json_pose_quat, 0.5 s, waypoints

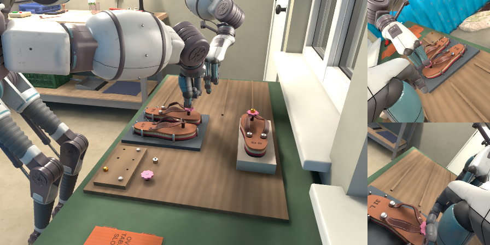R 704 -88 80, 0 0 -100, 2 100 0, 0, tips 24 48 133, 28 64 135, 9 54 90. L 752 67 101, 1 -1 -100, 13 99 -1, 47, tips 21 -12 154, 21 -104 155, 9 -54 93. Base. Camera 880 -910 464, -21 86 -47, 97 23 0
{"right": {"position": [0.704, -0.088, 0.080], "rotation": [0.001, -0.012, -1.000, -0.002], "gripper": 0.000, "thumb": [0.024, 0.048, 0.133], "index": [0.028, 0.064, 0.135], "middle": [0.009, 0.054, 0.090]}, "left": {"position": [0.752, 0.067, 0.101], "rotation": [0.004, 0.064, 0.998, -0.004], "gripper": 0.047, "thumb": [0.021, -0.012, 0.154], "index": [0.021, -0.104, 0.155], "middle": [0.009, -0.054, 0.093]}, "base": [0.000, 0.000, 0.000]}

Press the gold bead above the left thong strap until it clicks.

{"right": {"position": [0.704, -0.088, 0.059], "thumb": [0.027, 0.064, 0.124], "index": [0.031, 0.050, 0.126], "middle": [0.009, 0.054, 0.083]}, "left": {"rotation": [0.004, 0.057, 0.998, -0.004], "gripper": 0.048, "thumb": [0.021, -0.011, 0.154], "index": [0.022, -0.104, 0.155]}, "base": [0.001, 0.000, 0.000]}
